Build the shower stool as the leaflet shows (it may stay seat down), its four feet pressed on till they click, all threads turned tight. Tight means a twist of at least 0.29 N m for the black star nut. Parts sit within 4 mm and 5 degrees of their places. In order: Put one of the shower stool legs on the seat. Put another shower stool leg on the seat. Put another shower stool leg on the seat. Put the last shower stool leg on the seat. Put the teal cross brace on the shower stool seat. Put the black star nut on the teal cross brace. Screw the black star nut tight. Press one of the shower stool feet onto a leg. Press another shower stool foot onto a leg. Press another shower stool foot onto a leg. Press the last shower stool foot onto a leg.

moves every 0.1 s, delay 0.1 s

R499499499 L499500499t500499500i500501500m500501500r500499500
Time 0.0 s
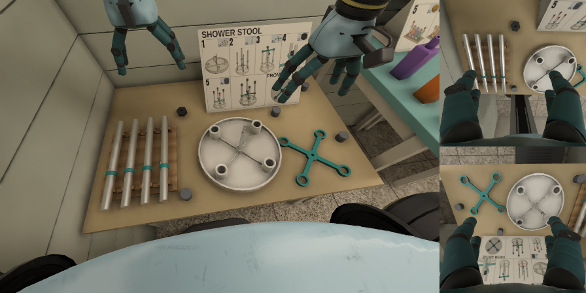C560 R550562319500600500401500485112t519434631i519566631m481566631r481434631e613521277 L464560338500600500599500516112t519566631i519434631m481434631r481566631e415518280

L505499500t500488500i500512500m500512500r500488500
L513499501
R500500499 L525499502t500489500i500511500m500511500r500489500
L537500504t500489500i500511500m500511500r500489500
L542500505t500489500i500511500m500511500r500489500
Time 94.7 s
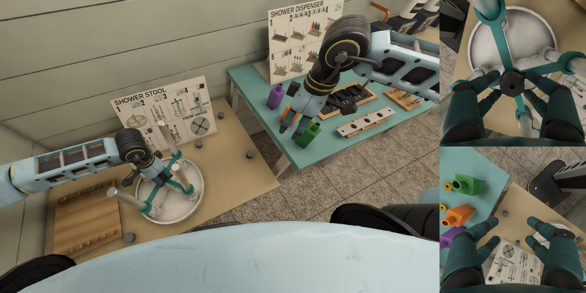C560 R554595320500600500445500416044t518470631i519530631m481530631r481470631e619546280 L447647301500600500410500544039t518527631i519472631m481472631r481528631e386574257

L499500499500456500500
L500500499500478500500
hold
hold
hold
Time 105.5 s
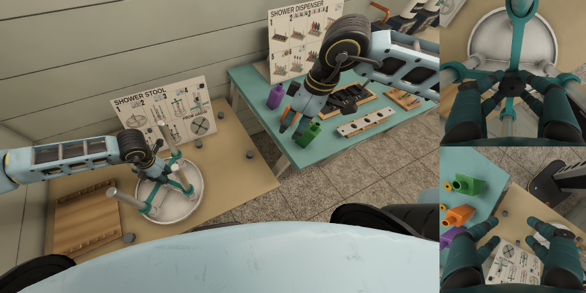C560 R554595320500600500445500416044t518470631i519530631m481530631r481470631e619546280 L447647301500600500592500462020t519516631i519480631m481481630r481519631e386565263

L499499500500569500500
L499499500500569500500
L499499500500569500500
L499499500500569500500e502489506
L499499500500567500500
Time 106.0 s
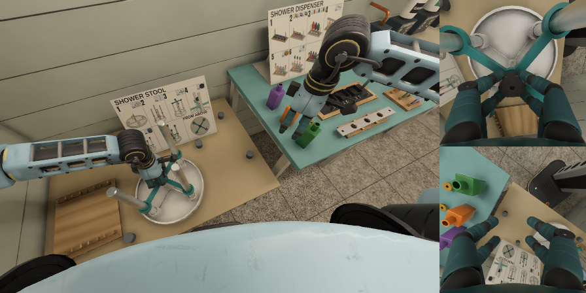C560 R554595320500600500445500416044t518470631i519530631m481530631r481470631e619546280 L447648301500600500503500400020t519516631i519480631m481482630r481519631e387561265

L500499501500559500500
L500499501500547500500
L500499500500530500500
hold
hold
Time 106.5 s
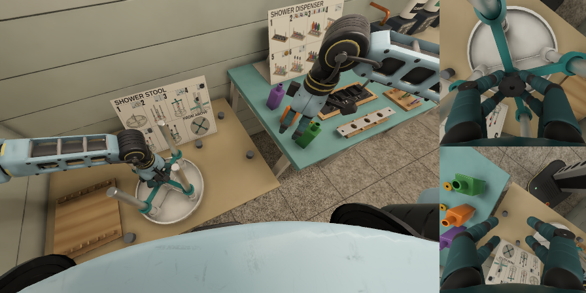C560 R554595320500600500445500416044t518470631i519530631m481530631r481470631e619546280 L447648301500600500435500424020t519516630i519480631m481482630r481519631e387559266

hold
hold
L500499500500499500500t500493498i500513496m500510497r500488496
L500499500500498500500t500499500i500499500m500501500r500500499
L500499500500497500500t500502500i500498500m500498500r500502500
L500499500500497500500t500504500i500496500m500496500r500504500
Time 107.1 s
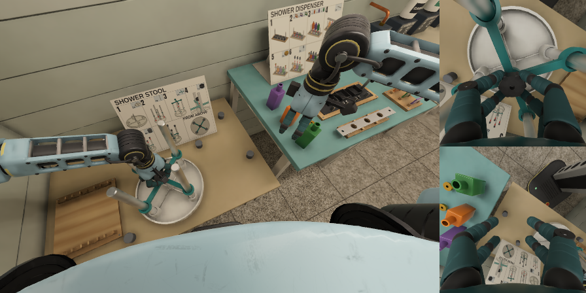C560 R554595320500600500445500416044t518470631i519530631m481530631r481470631e619546280 L447648301500600500434500425022t519517631i519479631m481481631r481520631e387559266

L500499500500497500500t500509500i500492500m500492500r500507500
L500500500500493500500t499510500i500493500m500492500r500507500
L500500499500475500500t499506500i500497500m500495500r500504500
L500500499500455500500
L500499498500441500500
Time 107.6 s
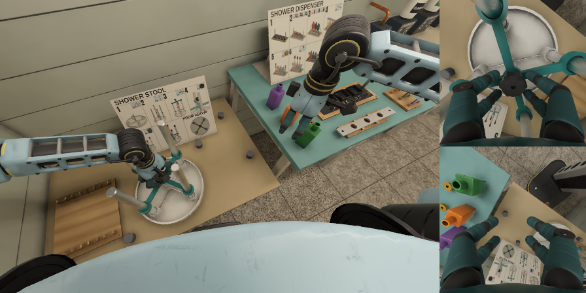C560 R554595320500600500445500416044t518470631i519530631m481530631r481470631e619546279 L447648301500600500450500414040t519528631i519472631m481472631r481527631e387560266

L499500498500435500500
L500500499501434500500
L500500499501434500500e500505498
L500499499500434500500
L500499499500434500500
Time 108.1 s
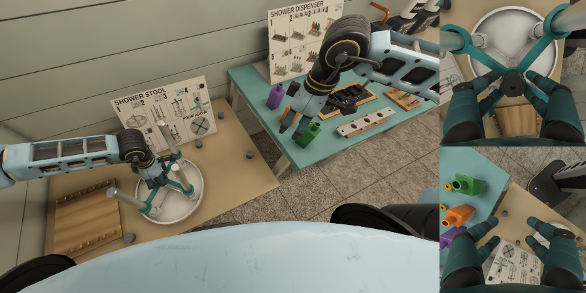C560 R554595320500600500445500416044t518470631i519530631m481530631r481470631e619546280 L447648301500600500544500410040t518528631i519472631m481472631r481527631e387563264

L500500499500434500500
L500500499500434500500
L499500499500433500500
L499500499500433500500
L500500499500434500500e500505498
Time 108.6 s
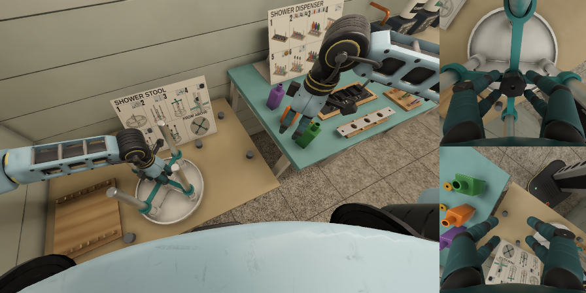C560 R554595320500600500445500416044t518470631i519530631m481530631r481470631e619546280 L447648301500600500599500489040t518528631i519472631m481472631r481527631e386566262

L500500499500434500500
L500499499500434501500
L500499499500434501500
L500500499500434500500
L500500499501434500500
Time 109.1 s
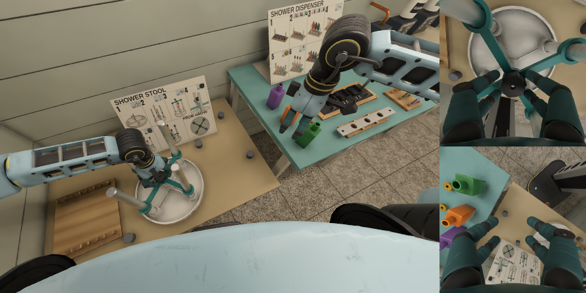C560 R554595320500600500445500416044t518470631i519530631m481530631r481470631e619546280 L447647301500600500562500578040t518528631i519472631m481472631r481527631e386569260

L500500499500434500500e500506497
L500499499500434500500
L500500499500433500500
L500499499500433500500
L500500499500434500500
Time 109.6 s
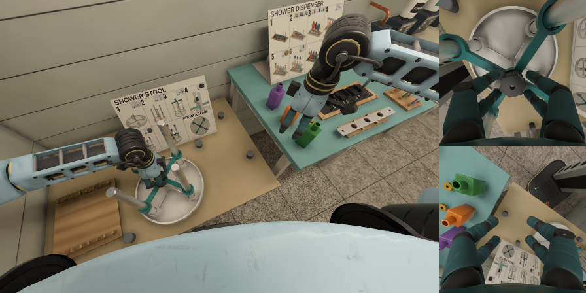C560 R554595320500600500445500416044t518470631i519530631m481530631r481470631e619546280 L447647301500600500466500594040t518528631i519472631m481472631r481527631e386572258

L500500499500434500500e501506497
L500500499500434500500
L500500499500437500500
L500500499500456500500
hold
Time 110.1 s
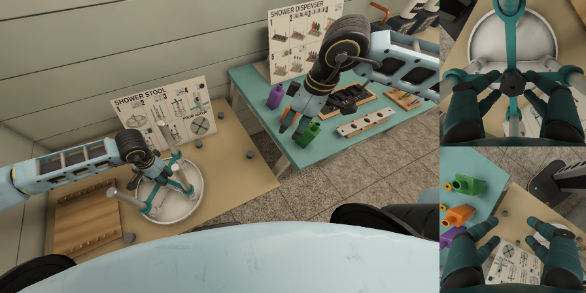C560 R554595320500600500445500416044t518470631i519530631m481530631r481470631e619546280 L447648301500600500403500524040t518528631i519472631m481472631r481527631e387575257

L500499499500493500500
hold
hold
L500500499500501500500t500495500i500505500m500504500r500495500
L500500499500502500500
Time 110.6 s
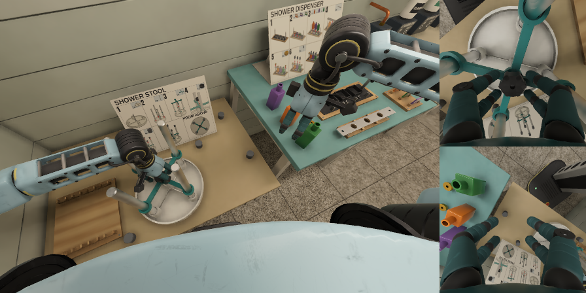C560 R554595320500600500445500416044t518470631i519530631m481530631r481470631e619546280 L447647301500600500401500513038t518527631i519473631m481473631r481527631e387576257

L499500499500500500500t500495500i500505500m500504500r500495500
L499499499500497500500t500495500i500505500m500504500r500495500
L500499499500498500500t500495500i500505500m500504500r500495500
Lt500495500i500505500m500504500r500495500
L500500500500502500500t500497500i500501500m500504501r500495500
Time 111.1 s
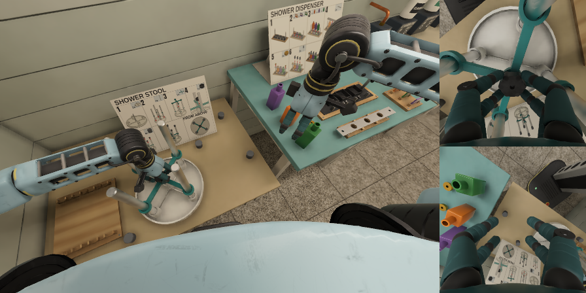C560 R554595320500600500445500416044t518470631i519530631m481530631r481470631e619546280 L447647301500600500401500512025t518520631i519479632m481479631r481520631e387576257

L500500500500506500500t500499499i500502499m500499500r500499499
L500500499500525500500t500494498i500511497m500508498r500491497
L500500499500547500500t500488496i500520493m500517494r500482493e499493504
L500499499500562500500t500485494i500526489m500522491r500476490
L500499499500567500500
